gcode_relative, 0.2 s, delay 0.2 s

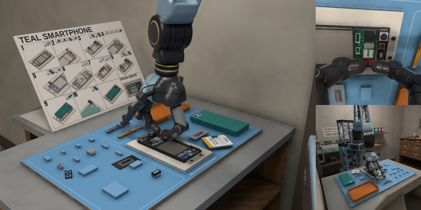R 511 -358 892, 9 -4 -99, 93 -36 10, 8, tips 0 -17 158, 30 111 168, 0 14 160, -30 111 168. Camera 226 430 1308, 33 -87 -37, -94 -35 0

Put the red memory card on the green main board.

G91 G1 X2.4 Y2.0 Z6.1 A0.7 B-0.2 C-1.5 S9.5
